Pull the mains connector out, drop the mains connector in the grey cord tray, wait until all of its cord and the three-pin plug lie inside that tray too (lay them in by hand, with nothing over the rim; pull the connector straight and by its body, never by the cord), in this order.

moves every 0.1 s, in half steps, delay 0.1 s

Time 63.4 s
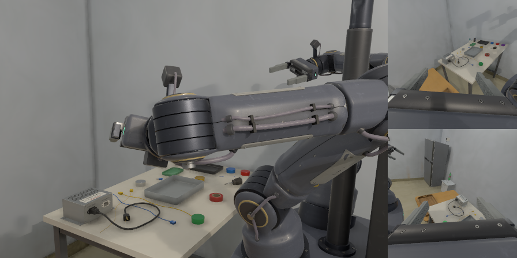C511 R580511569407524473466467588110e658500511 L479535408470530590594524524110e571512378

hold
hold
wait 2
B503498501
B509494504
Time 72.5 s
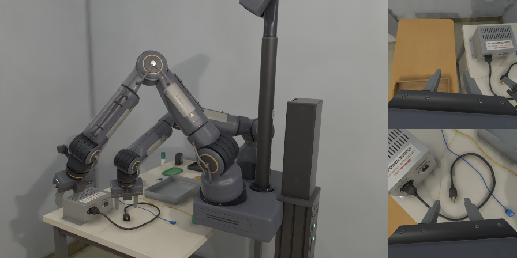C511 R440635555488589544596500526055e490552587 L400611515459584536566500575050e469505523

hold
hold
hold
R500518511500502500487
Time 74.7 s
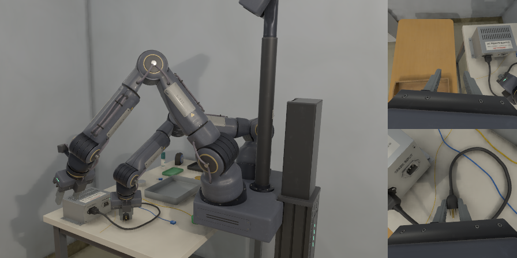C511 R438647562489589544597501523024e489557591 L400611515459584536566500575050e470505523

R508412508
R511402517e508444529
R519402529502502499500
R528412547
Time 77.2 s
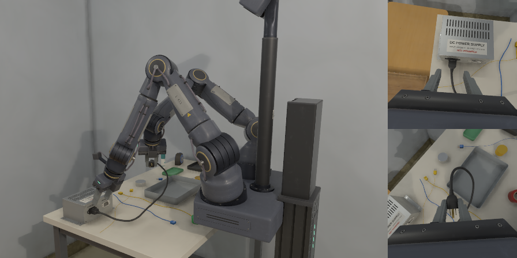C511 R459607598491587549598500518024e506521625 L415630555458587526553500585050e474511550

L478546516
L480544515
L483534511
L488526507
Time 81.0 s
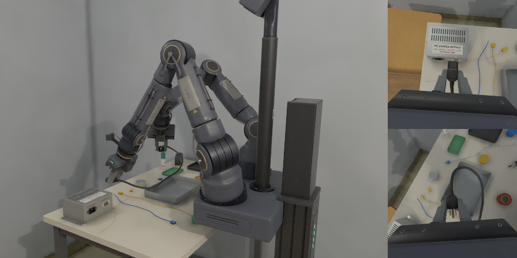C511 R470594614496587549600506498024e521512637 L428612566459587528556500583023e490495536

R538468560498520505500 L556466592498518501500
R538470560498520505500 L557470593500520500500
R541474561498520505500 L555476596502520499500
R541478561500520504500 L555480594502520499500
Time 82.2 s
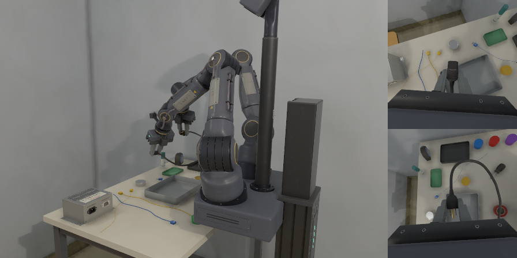C511 R493585654507590543588515454024e557500647 L462603625473587541584500554023e529503565

R539504562499522507500 L556546581500516500500
R537506558498522505500 L555556579500516500500
R534508551500518504500 L551560570503514501500
R530508546500516504500 L549564564503512501500
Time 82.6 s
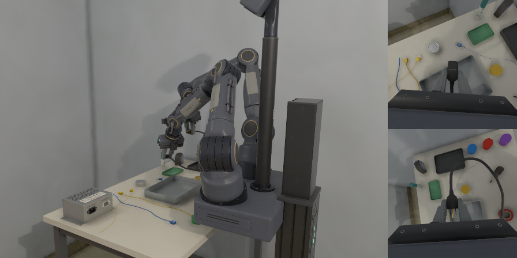C511 R501587666510591541579517441024e565498646 L474613642478587544589500545023e532511575

R527508539500514504500 L540558553502510499500
R522506532499512503500 L532552545502510499500
R516504524501510502500 L525538533502508499500
R513504516501506502500 L517524521
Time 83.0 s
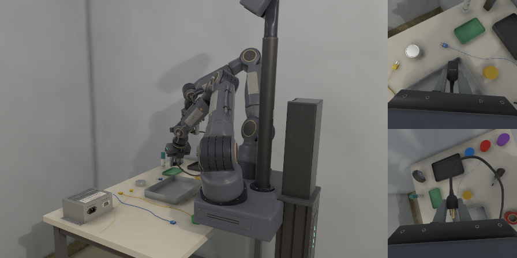C511 R506589675512591539573519434024e568498646 L482625654481587546592500538023e532521583

L510514509500502500500
R504498500
hold
R501498497
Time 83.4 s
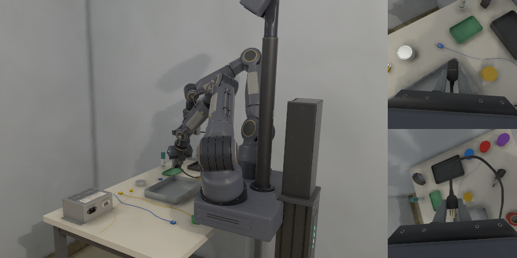C511 R508589677511591539571520433024e569498646 L483628656482587546593500537023e532524585

hold
hold
R500498496 L498498496
R500498494 L498498494
hold
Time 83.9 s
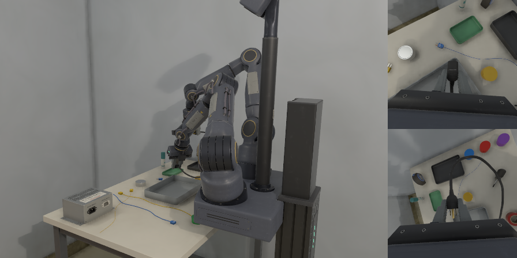C511 R507589677511591539571520433024e569498646 L483628656482587546593500537023e532524585

L500498496
hold
R499498498500502500500
L501502497
R500498496 L500518496
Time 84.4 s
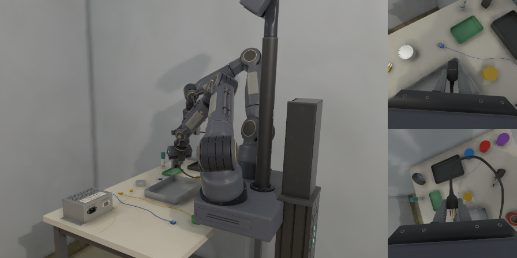C511 R507589676512591539571520432024e569498646 L483628655482587546593500537023e532524585

R501498493 L500536494
R502498490 L501550493
L501556493e464524517
R501496493 L501558493e457524516
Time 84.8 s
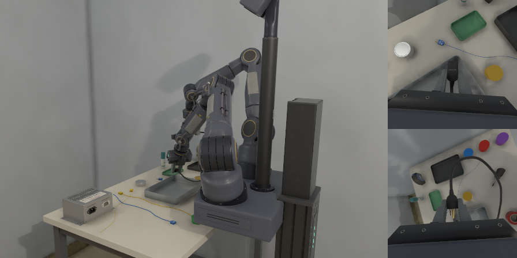C511 R507589675512591539570520432024e569498646 L483636655482587546593500537023e526527588

R501496493 L501554493e450522515
R501498493 L501542493e449516508
L501530493e457512505
R500498496 L503514497e475506502
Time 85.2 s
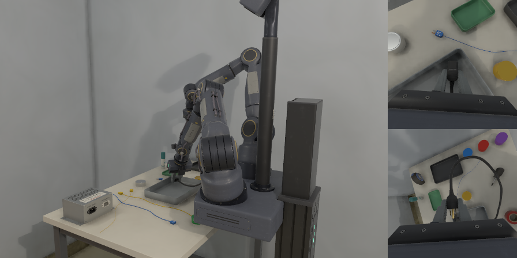C511 R507589675512592539571520432024e569498646 L483647654482587546593500537023e516531590

Le489504500
Le498502501
Le500502500
Le501500502
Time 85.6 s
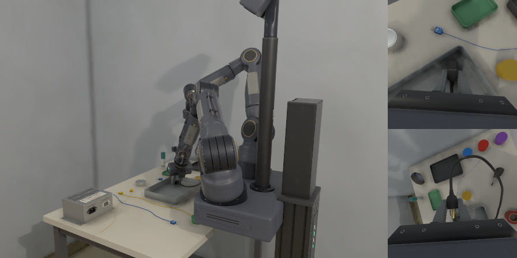C511 R507589675512592539571520432024e569498646 L483648654482587546593500537023e515531590

Le500502500
hold
hold
hold
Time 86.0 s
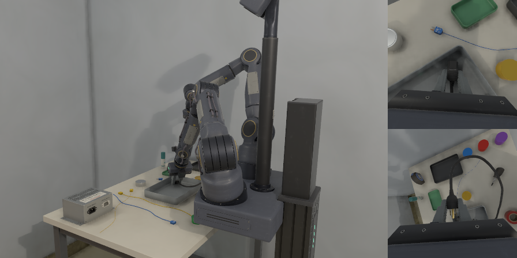C511 R507589675512592539571520432024e569498646 L483648654482587546593500537023e515531590

L499498498500502500533
hold
hold
hold
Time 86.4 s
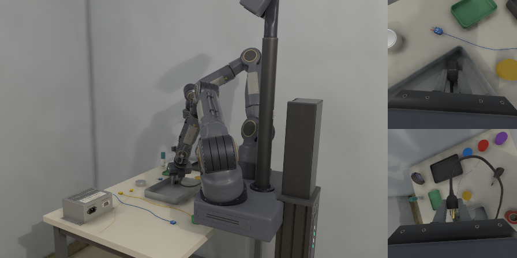C511 R507589675512592539570520432024e569498646 L483648654482587546593500536023e515531590

hold
L501498497
hold
hold
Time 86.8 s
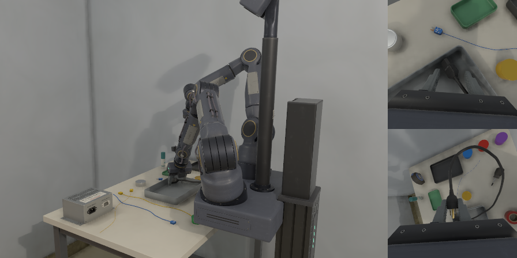C511 R507589675512591539571520432024e569498646 L483648654482587546593500536056e515531590

L502490495e508494499
L502474490e521484493
L505452485e539470484
L507436480e551462477
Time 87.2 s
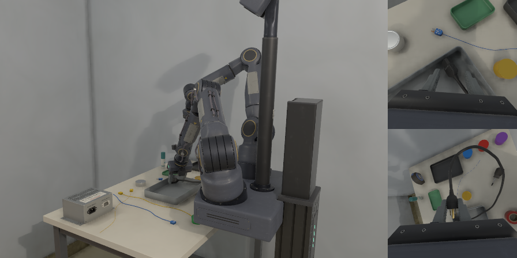C511 R507589675512591539571520432024e569498646 L483645653482587546593500536056e517529589

L507426480e556458472
L507430482e552462474
R501498497 L505452485e537476480
L502476490
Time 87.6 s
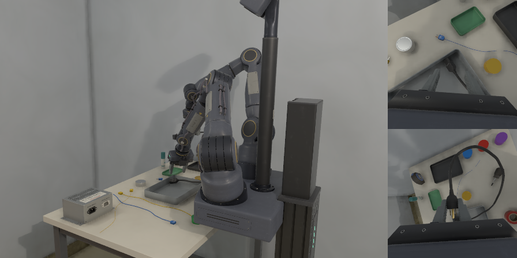C511 R508589675512591539571520432024e569498646 L485630649482587546593500536056e528520582

hold
hold
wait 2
L489494483
R502500495 L473488466500498500500
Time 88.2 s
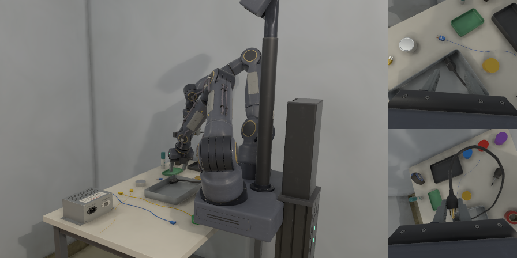C511 R508589675512591539571520432024e569498646 L485629649482587546593500536056e529519582

R507514486500500496500 L453482444500496500500
R515532474501500491500 L442478429500496500500
R523554458504500488500 L436476419500496500500
R528568443505500485500e452524531 L431476414500496500500
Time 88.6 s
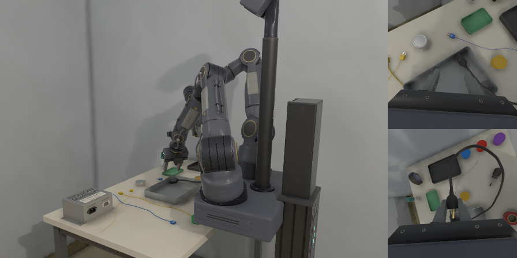C511 R509594672515591539571517432024e566499648 L475626637481587546592500538056e513510573

R522580432506498482500 L431474412500496500500
R507584430504496483500 L429474413500496500500
R476576432504490490500 L432476416500496500500
R447564436502486495500 L432476416500496500500e468478449
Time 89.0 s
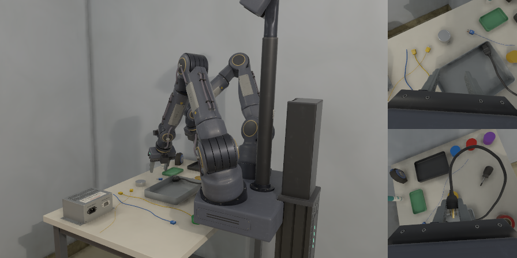C511 R512608660524588542574512434024e554505653 L462621622480587545591500541056e500504562

R422548439502484499500 L434476415498496501500e481482456
R412536441501482502500 L432476416497496499500e482484458
R406528442500480504500 L431476414499496498500e480488457
R404524441499478507500 L432476416500496500500
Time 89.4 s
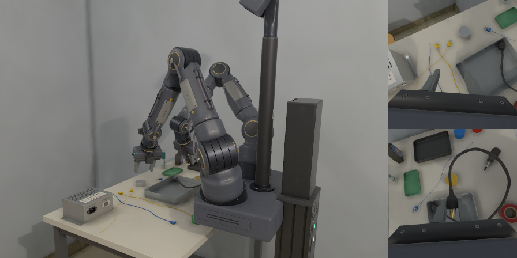C511 R498620648521586546581511442024e532515654 L448616605479587544590500543056e494499551

R401522440499476507500 L432474416500496500500
R402520441498476505500 L432474416498496501500
R401520444500476504500e434544467 L433476418498494501500
R401520444500476504500 L438478424
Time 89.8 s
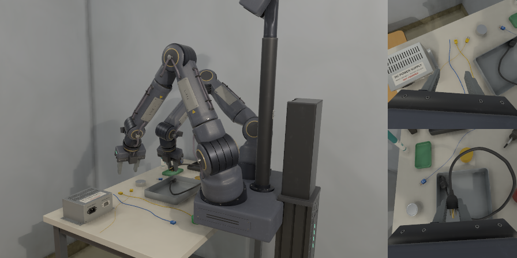C511 R478625636510587548589514456024e517524648 L434611587478587544589500546056e490497542

R401522444498472505500 L445480432500496500500
R407524448498470505500 L454482441
R431532460498466501500 L464484456500498500500
R471536477498464496500 L477490471
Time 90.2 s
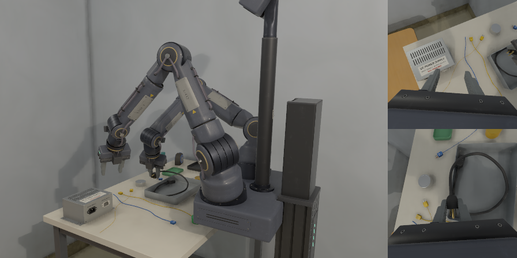C511 R458630624499588548595515473024e505533640 L422607573477587543588500548056e486497536

R531532502498470490500 L490494487
R583524522498480486500
R601518529497488484500
R597520529497490484500e527494539
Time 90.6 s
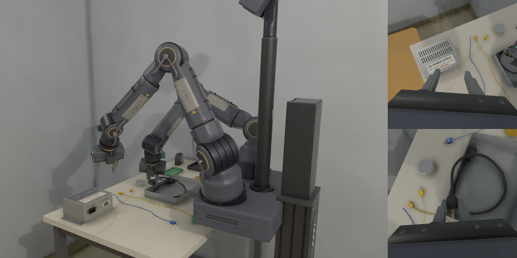C511 R464637624496589546600508494024e506534643 L418606569477587543588500548056e485497535

R569532521499494487500e512512528
R539542510501498493500
R516544502
R506536500
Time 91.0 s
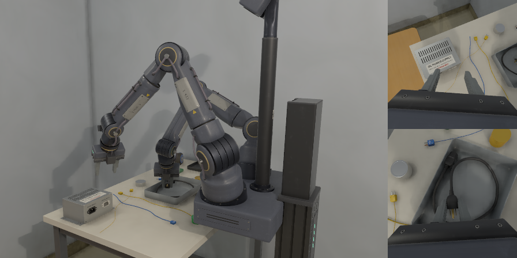C511 R475643628501589545600501498024e507536646 L418606569477587542588500548056e485497535

R502518499
R502506499
hold
hold
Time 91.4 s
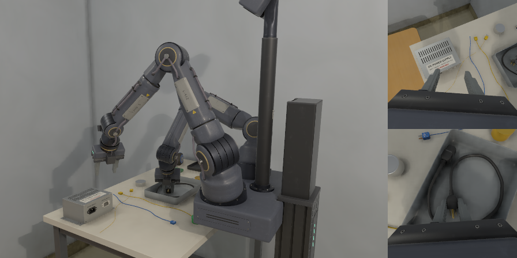C511 R476648627501589546600500498024e505539646 L418606569477587543588500548056e485497535

hold
hold
R501498502 L503498501
R502498504 L503498503
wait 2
R502498499
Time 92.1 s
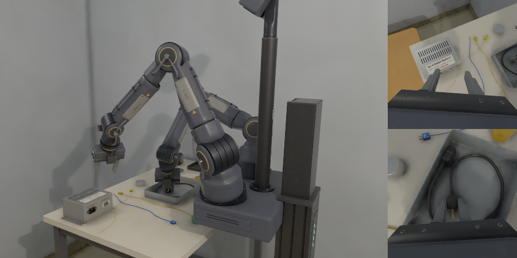C511 R476648628501589546600500498024e505539646 L419606569477587543588500548056e485497535

R502498499500500500524
hold
hold
hold
hold
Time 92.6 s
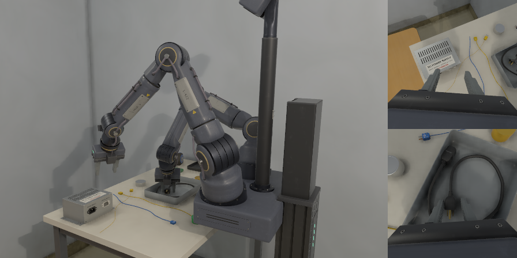C511 R476648628501589546600500498048e505539646 L419606569477587543588500548056e485497535

hold
R502496499
R500480496
R499458492
R500432489
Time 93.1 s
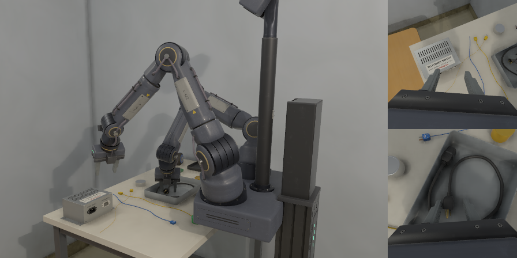C511 R476647628501589546600500498048e506538646 L419606569477587543588500548056e485497535

R504412490500498500500
R510402494500496500500e546438507
R516400498500492500500e557438511
R525402507500484500500
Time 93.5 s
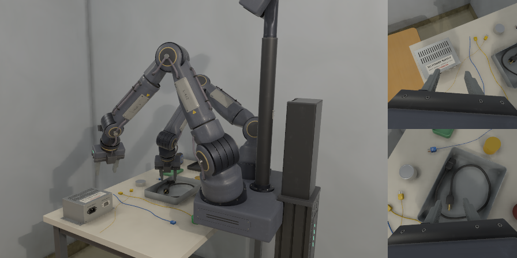C511 R476630626500589545600500499048e513527646 L419606569477587543588500548056e485497535

R531410513500476500500
R534424518500474500500
R531442517499476498500
R524458516501480497500 L502500499
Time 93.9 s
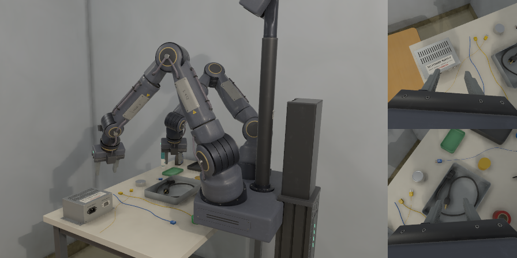C511 R481612628493589545599501514048e528513648 L419606569477587543588500548056e485497535

R519470509502486499500
R510486504
R504494500
hold
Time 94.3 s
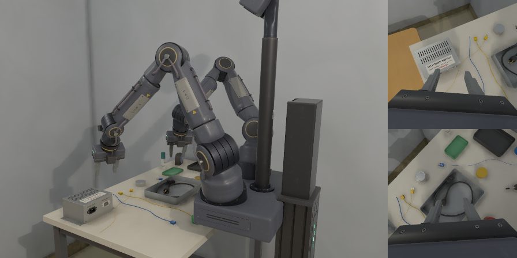C511 R485606630489589544597500524048e538508649 L419606569477587543588500548056e485497535

hold
hold
hold
hold
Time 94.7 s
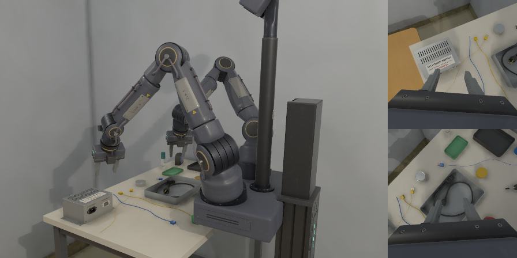C511 R485605630489589544597500524048e538508649 L419606569477587542588500548056e485497535

hold
hold
hold
hold
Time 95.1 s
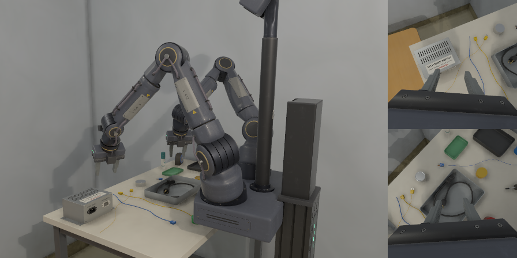C511 R485605630489589544597500524048e537508649 L419606569477587543588500548056e485497535

hold
hold
hold
hold
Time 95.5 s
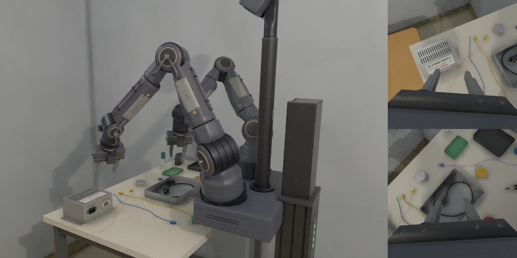C511 R485605630489589544597500524048e537508649 L419606569477587543588500548056e485497535

hold
hold
hold
hold
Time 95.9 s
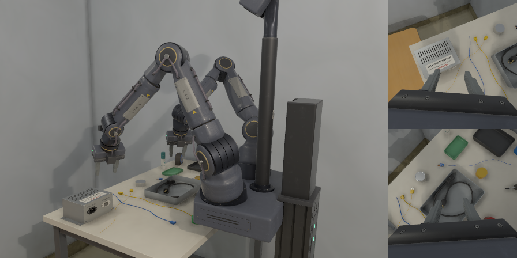C511 R485605630489589544597500524048e537508649 L419606569477587543588500548056e485497535

done
